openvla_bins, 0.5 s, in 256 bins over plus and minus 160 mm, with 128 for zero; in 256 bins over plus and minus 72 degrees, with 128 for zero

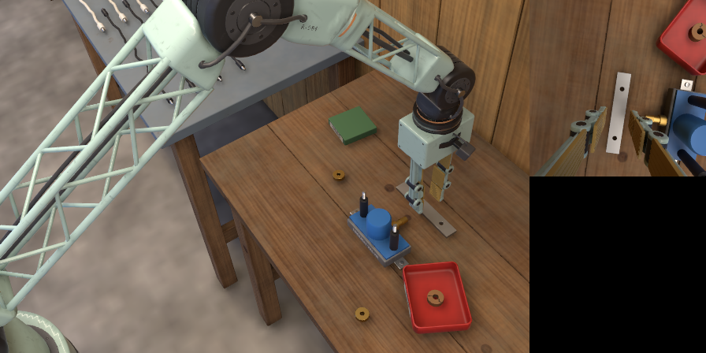R 352 42 1341, 12 64 76, -85 47 -26, 44. Camera 1140, -12 -64 -76

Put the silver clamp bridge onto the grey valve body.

130 140 142 128 128 128 64
